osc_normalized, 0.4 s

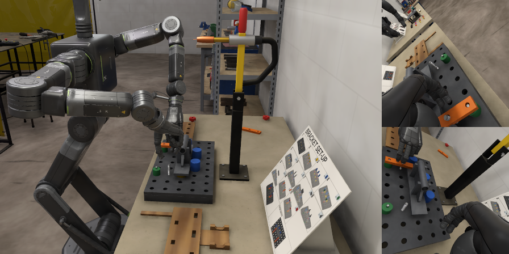R 377 -382 171, 0 1 -100, 64 77 1, 42, tips 15 18 124, 24 75 125, 6 75 125, -10 40 66, -22 39 59. L 345 -39 68, 2 -2 -100, 1 100 -2, 37, tips 15 -21 124, 24 -72 126, 6 -73 125, -10 -40 66, -22 -39 60. Base. Camera 519 -1345 670, -6 92 -39, 100 7 0

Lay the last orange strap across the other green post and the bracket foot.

[-0.003, 0.002, 0.002, 0.000, 0.000, 0.000, 0.12, 0.000, 0.000, 0.000, 0.000, 0.000, 0.000, 0.000, 0.000, 0.000, 0.000, 0.000, 0.000, 0.000, 0.000, 0.000, -0.038, 0.307, 0.161, 0.000, 0.000, 0.000, 0.24, 0.000, 0.000, 0.000, 0.000, 0.000, 0.000, 0.000, 0.000, 0.000, 0.000, 0.000, 0.000, 0.000, 0.000, 0.000, 0.000, 0.000, 0.000]
